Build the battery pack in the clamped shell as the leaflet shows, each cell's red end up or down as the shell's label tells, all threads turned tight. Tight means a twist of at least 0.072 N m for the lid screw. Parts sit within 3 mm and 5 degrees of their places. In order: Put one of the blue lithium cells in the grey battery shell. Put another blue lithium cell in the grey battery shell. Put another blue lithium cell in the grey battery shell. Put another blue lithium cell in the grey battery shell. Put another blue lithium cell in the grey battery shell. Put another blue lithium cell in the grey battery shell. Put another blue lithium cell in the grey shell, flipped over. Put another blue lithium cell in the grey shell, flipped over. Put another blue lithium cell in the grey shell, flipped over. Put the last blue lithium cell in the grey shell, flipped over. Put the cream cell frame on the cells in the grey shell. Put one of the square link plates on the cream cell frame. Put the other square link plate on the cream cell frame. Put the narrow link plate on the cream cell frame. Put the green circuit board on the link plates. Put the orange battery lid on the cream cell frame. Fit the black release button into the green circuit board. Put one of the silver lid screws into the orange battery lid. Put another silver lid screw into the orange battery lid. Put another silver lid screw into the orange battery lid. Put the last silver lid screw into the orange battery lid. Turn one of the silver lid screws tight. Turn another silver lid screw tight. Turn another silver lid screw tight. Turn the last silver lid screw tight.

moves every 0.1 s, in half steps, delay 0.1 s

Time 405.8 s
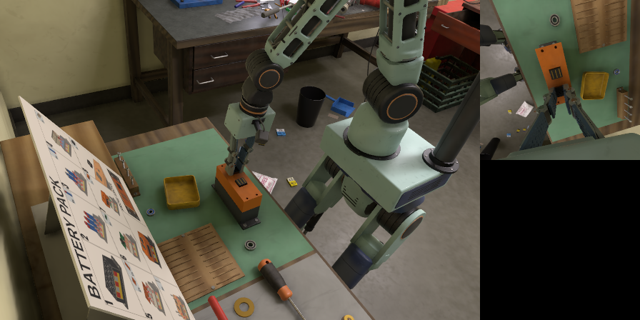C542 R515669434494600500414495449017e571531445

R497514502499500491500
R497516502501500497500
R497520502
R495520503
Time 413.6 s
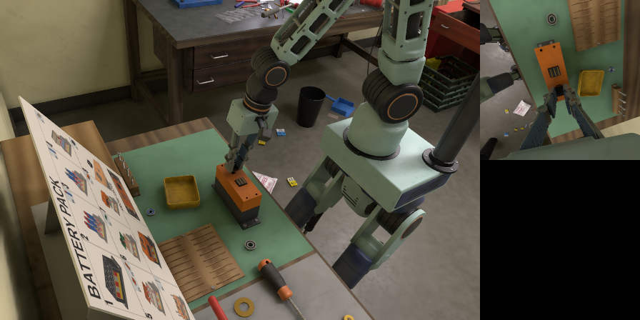C542 R515666435484599501415487449017e579529445

hold
hold
hold
R500504500
R500508500497500499500
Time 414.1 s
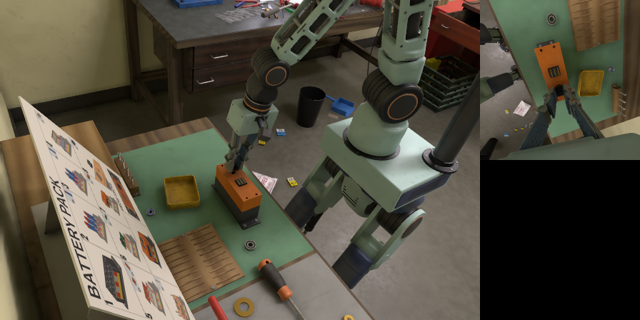C542 R514667435484599501415487449017e578529445

R500510500
R502510499
R503506498
R503502498
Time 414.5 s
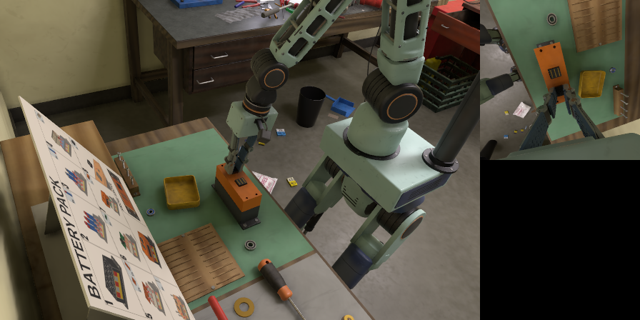C542 R515668434485599500415487449017e577529445

R506500498
R506500498499500498500
R504502500498500489500
R500504500498500482500
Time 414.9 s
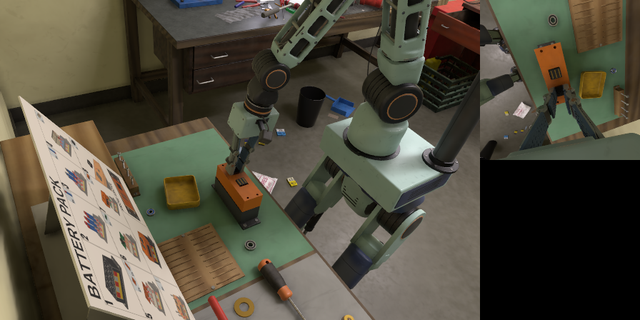C542 R515668434487599500415488449017e576529445

R499506498498500478500
R498508501499500479500
R498510501499500487500
R499512503
